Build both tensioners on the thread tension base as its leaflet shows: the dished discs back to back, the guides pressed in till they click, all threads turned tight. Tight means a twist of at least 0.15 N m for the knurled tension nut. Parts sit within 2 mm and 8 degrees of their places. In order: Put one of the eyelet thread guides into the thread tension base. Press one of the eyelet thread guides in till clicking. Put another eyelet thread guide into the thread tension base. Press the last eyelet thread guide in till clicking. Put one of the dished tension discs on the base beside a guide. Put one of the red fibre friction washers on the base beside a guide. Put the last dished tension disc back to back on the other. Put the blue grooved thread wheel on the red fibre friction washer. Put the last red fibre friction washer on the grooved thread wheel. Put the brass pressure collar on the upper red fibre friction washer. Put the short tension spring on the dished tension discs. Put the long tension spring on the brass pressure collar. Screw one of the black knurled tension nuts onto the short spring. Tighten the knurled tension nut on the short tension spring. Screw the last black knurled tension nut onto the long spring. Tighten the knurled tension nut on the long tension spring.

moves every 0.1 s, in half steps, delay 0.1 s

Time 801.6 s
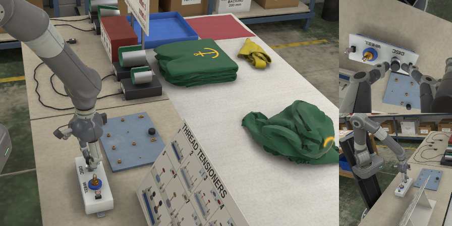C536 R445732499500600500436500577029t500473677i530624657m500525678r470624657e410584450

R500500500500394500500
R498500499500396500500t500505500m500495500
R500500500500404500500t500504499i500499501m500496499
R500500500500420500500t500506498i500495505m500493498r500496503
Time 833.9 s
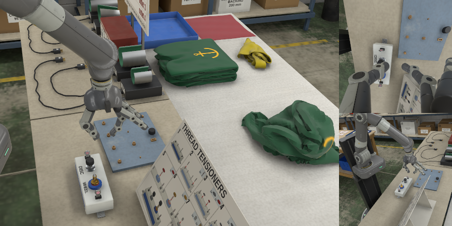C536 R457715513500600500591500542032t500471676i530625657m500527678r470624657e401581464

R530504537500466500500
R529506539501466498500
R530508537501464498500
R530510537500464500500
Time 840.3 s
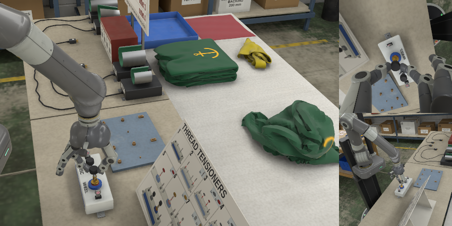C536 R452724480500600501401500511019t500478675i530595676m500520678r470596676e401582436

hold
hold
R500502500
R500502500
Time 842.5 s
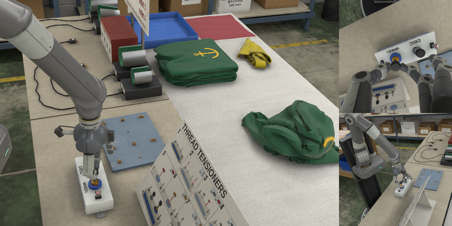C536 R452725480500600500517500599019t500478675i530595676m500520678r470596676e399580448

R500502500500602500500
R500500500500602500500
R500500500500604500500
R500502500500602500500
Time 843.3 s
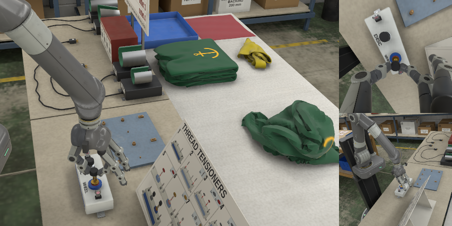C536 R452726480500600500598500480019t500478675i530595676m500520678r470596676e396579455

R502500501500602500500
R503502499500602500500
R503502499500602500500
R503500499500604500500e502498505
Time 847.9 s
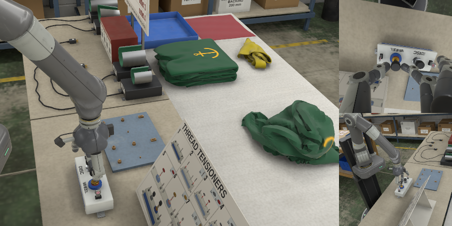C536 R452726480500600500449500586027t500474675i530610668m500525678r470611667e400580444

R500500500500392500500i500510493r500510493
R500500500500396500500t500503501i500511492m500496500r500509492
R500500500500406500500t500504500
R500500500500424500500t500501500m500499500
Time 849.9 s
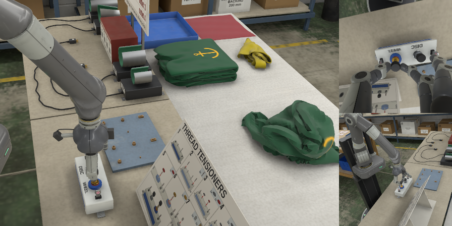C536 R452726480500600500499500600021t500477676i530596676m500521677r470605672e399580447

R503500499500606500500
R503500499500604500500
R501500498500602500500
R501500498500600500500
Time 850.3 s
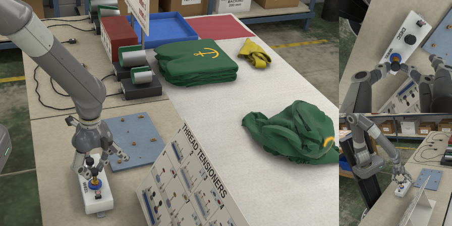C536 R452726480500600500573500569021t500477676i530595676m500521677r470605672e398579451

R501500498500600500500
R501500498500600500500
R501500498500600500500
R501500498500602500500
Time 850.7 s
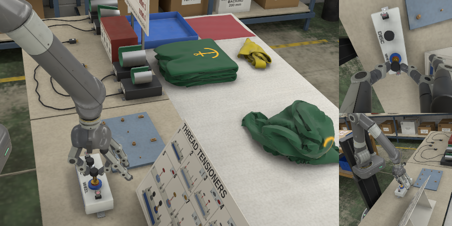C536 R452726480500600500600500498021t500476676i530595676m500521677r470605672e397579454

R501500498500602500500
R501500498500600500500
R499500497498600499500
R498500499498594499500
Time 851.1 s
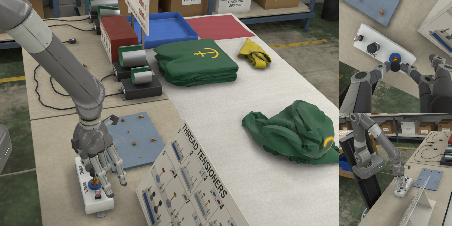C536 R452726480500600500569500427021t500476676i530595676m500521677r470605672e396579457

R500500500500586500500m500493498r500504498
R501500498500560500500t500503499m500497499r500501499
R500500500500524500500t500499500m500500499r500499500
R500500500500482500500t500498500m500502500r500498501
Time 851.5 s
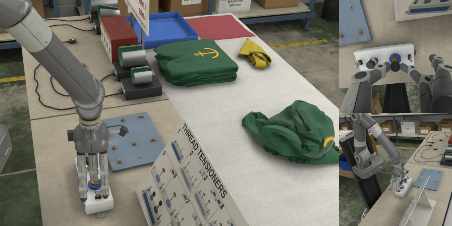C536 R452726480500600500513500401021t500476676i530595676m500521677r470606671e395578460

R501500498500444500500t500498500r500500501
R501500498500418500500e504500484
R498500499500404500500i500502499r500501500
R498500499500400500500
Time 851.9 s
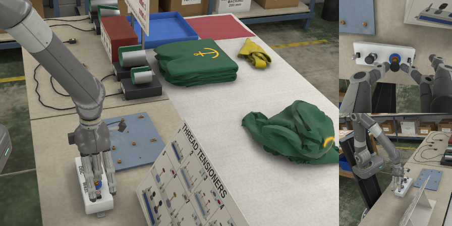C536 R452726480500600500547500412025t500474676i530595676m500522677r470606672e396579458

R499500502500400500500
R500500500500400500500
R500500500500400500500i500510495m500501500r500507496
R500500500499398502500i500513493r500509494
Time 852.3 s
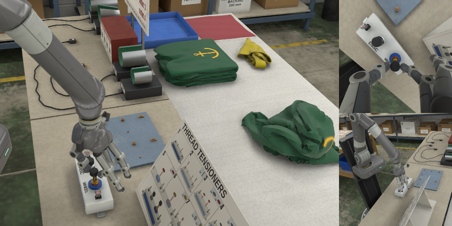C536 R452726480500600500596500470026t500473676i530596675m500522677r470606672e396579455

R500500500499398502500
R500500500500400500500i500511493m500501500r500508494
R500500500500400500500i500511493m500501501r500507494
R500500500500400500500t500499500i500510493r500507495
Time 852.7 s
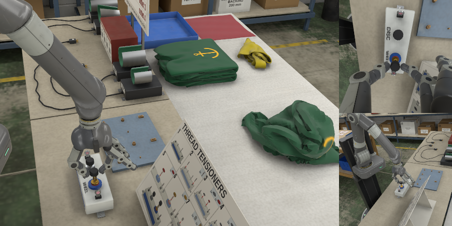C536 R452726480500600500588500547027t500473676i530610668m500523677r470615665e397579452

R500500500500398500500i500507494r500505496e508502477
R500500500500394500500i500505495m500501500r500505495
R499500497500394500500i500505496r500504496
R500500500499394502500r500503497
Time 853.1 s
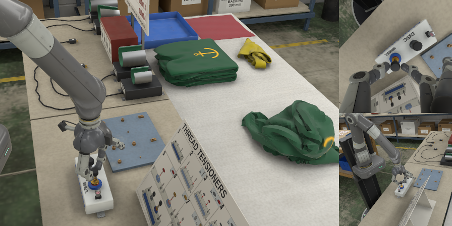C536 R452726480500600500527500596028t500473676i530621660m500524678r470621660e399579448

R500500500499396502500i500502499
R500500500500396500500
R498500499500394500500
R498500499500394500500i500501498
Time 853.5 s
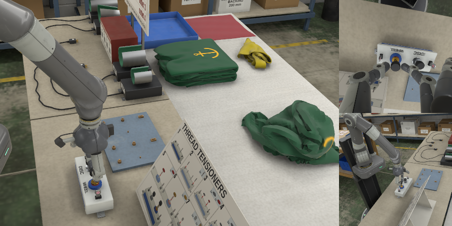C536 R452726480500600500448500586029t500473676i530624658m500525678r470624657e401580443

R500500500500396500500
R500500500500398500500t500505500i500502498m500495500
R500500500500406500500
R500500500500424500500t500501500m500499500
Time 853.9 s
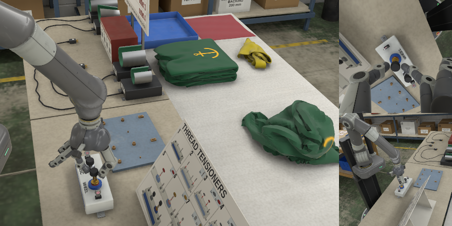C536 R452726480500600500402500521028t500473676i530620661m500524678r470624657e403582437

R500500500500460500500t500503499i500502498m500495498r500498502
R500500500500488500500t500505498i500497502m500491497r500493506
Ri500493505
Rt500506498i500493505r500492506
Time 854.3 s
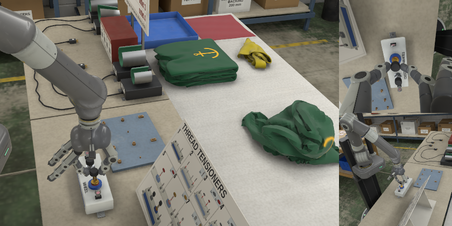C536 R452726480500600500401500484022t500476676i530619662m500521678r470622659e404583434

R500498500500510500500i500496503r500492506
R500498500500538500500i500499500r500492506
R500500500500570500500i500501499r500492505
R500500500500592500500r500492505
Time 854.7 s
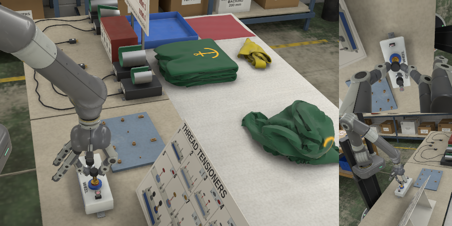C536 R452726480500600500400500498021t500476675i530607671m500521678r470612667e404583435

R500498500500602500500i500503498r500492505
R500498500500604500500r500492505
R500500500500606500500r500492504
R502500501500606500500
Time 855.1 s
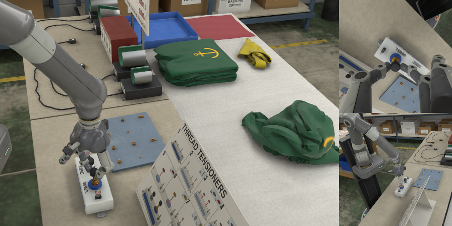C536 R452726480500600500426500567021t500476675i530604673m500521678r470603673e401581442

R502498501500606500500
R500498500500606500500r500497501
R500500500500606500500
R502500501500606500500
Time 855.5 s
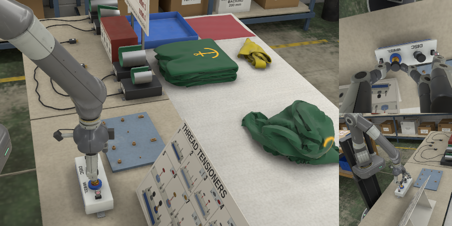C536 R452726480500600500499500600021t500476675i530604673m500521678r470596675e399580447

R503498499500604500500
R501500498500604500500
R500500500498602499500
R501498498498600499500
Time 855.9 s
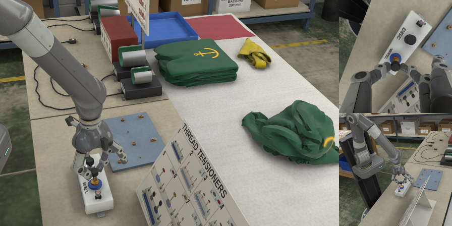C536 R452726480500600500573500569021t500476675i530604673m500521678r470595676e398579451

R501500498500602500500
R500500500500602500500
R500500500500600500500
R501500498501600498500
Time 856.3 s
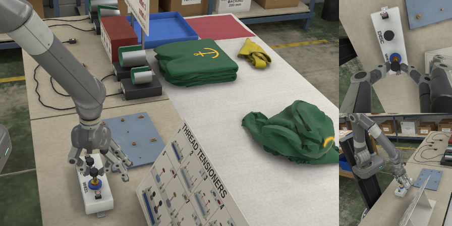C536 R452726480500600500600500497021t500476675i530604673m500521678r470595676e397579455

R501500498501600498500
R500500500500600500500
R500500500500600500500
R500500500500596500500
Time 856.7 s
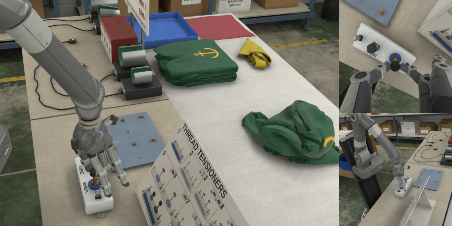C536 R452726480500600500569500428021t500476675i530604673m500521678r470595676e396579458

R501500498500586500500i500504497e499500502
R501500498500558500500t500502499i500502499m500497499
R500500500500524500500t500499500i500501500m500501500
R500500500500484500500t500499500m500502500
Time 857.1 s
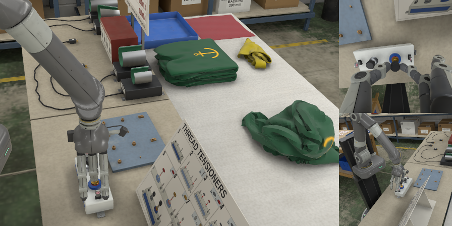C536 R452726480500600500514500401021t500476675i530604673m500521678r470595676e395579459

R500500500500444500500t500498500m500502500
R501500498500418500500i500499500
R500500500500406500500i500501499m500502500r500502499
R500500500500400500500i500502499
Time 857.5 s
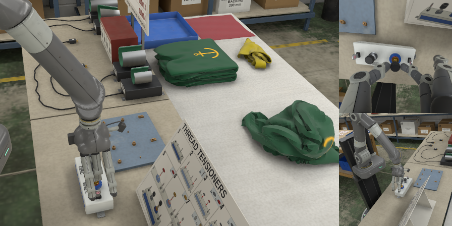C536 R452726479500600500547500412026t500474676i530604673m500523678r470595676e396579458

R500500500500398500500m500501500
R500500500500398500500i500507496r500510495
R500500500500400500500
R500500500500400500500
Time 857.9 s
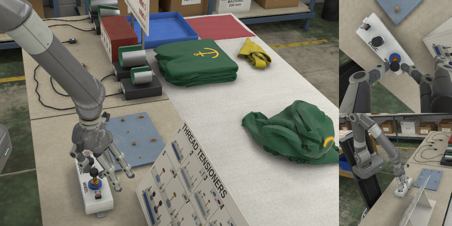C536 R452726480500600500596500471028t500473676i530607671m500524678r470599674e397579455

R500500500499400502500
R500500500499398502500
R500500500500400500500i500505496r500508495
R498498499500400500500i500509493r500513491
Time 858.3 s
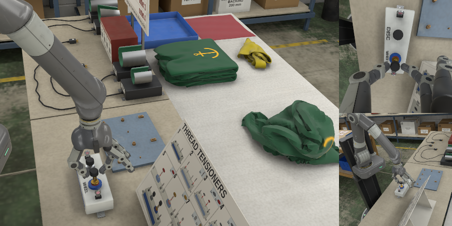C536 R452726480500600500588500547028t500473676i530612668m500524678r470606671e398579452

R498498499500396500500r500512492
R500500500500396500500i500507494m500501500r500510493
R500502500500396500500i500505496r500507495e512504474
R500500500500394500500r500504496
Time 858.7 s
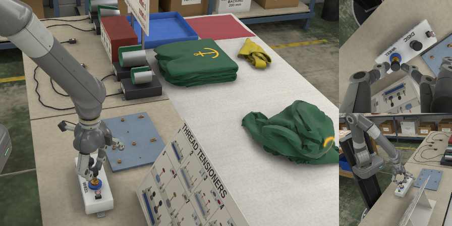C536 R452726480500600500528500596028t500473676i530620661m500524678r470620661e399579449

R500500500500394500500i500504497r500502498
R500500500500394500500r500503497
R500500500500396500500r500503497
R498500499500396500500r500505496
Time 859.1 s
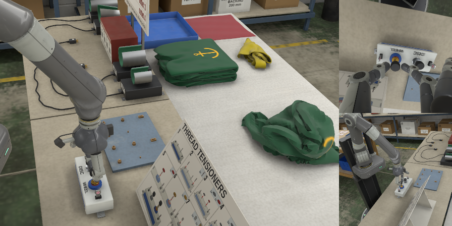C536 R452726480500600500448500585028t500473676i530624658m500525678r470621661e401580443

R498500499500394500500i500501499
R500500500500396500500t500504500m500495500r500504496
R501500498500408500500
R500500500500426500500t500500501m500499500
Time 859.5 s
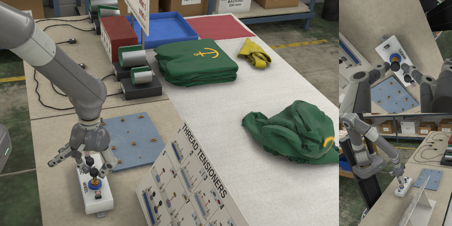C536 R452726480500600500402500520027t500474676i530623658m500524678r470622659e403582437

R500500500498458499500t500502499i500500499m500496498r500502498
Rt500505498i500496503m500492497r500499501
R500500500500500500500i500492506r500495504
Rt500505499i500493506m500492498r500493506
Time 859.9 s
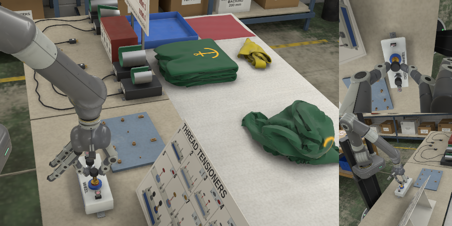C536 R452726480500600500401500484022t500476675i530619662m500522677r470619662e404583434

Ri500495503r500492506
R500498500500508500500i500498501r500494505
R500500500500538500500i500497502r500496503
R500500500500570500500i500493504r500498501
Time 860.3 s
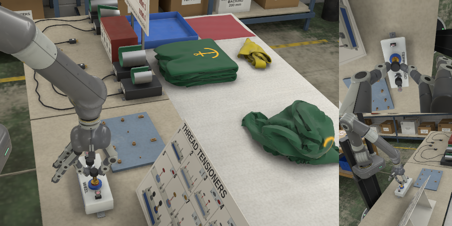C536 R452726480500600500401500487021t500476676i530609669m500521678r470610669e404583434

R499500502500592500500
R500500500500602500500
R500500500500606500500i500496502r500496502
R502500501500606500500i500496502r500495503
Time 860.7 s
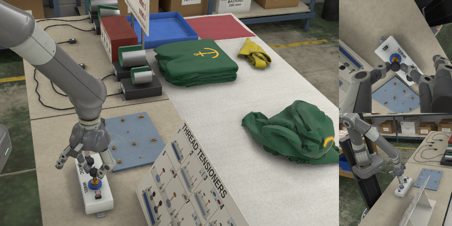C536 R452726480500600500414500550021t500476676i530603673m500521678r470608670e402581440

R502500501500606500500i500496502r500495503
R502500501500606500500i500496502r500495503
R502500501500606500500
R501500498500604500500
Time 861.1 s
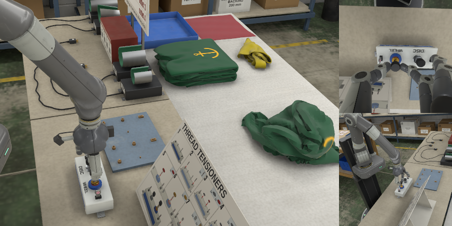C536 R452726480500600500479500598021t500476676i530599675m500521678r470603673e400580446

R501500498500604500500
R500500500500606500500
R500500500500604500500
R501500498500602500500
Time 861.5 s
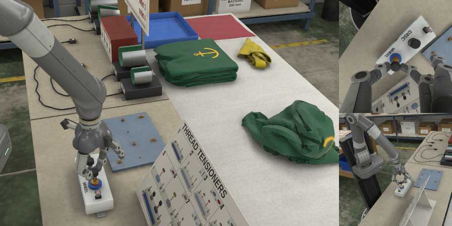C536 R452726480500600500557500582021t500476676i530597676m500521678r470601674e399579450

R501500498500602500500
R501500498500600500500
R501500498500600500500
R500500500500600500500
